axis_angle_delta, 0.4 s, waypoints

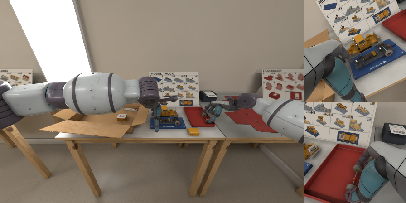R 868 -377 30, 1 47 -88, 100 -2 0, 49, tips 21 10 153, 22 105 153, 8 54 85. L 746 -23 97, -1 -8 -100, -100 0 1, 83, tips 22 14 152, 22 -124 154, 9 -55 93. Base. Head 0 28. Camera 266 0 469, 88 0 -47, 0 -100 0

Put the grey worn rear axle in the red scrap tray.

right position: 0.0 0.1 -0.3; rotation: -0.61 -0.14 -0.78 0.1; gripper: 3.4; thumb: 0.0 0.6 0.0; index: 0.0 -0.5 0.0; middle: 0.0 0.0 0.0
left position: 0.0 0.0 0.0; gripper: 8.3; thumb: 0.0 0.0 0.0; index: 0.0 -0.5 -0.2; middle: 0.0 0.0 0.0
base: 0.0 0.0 0.0
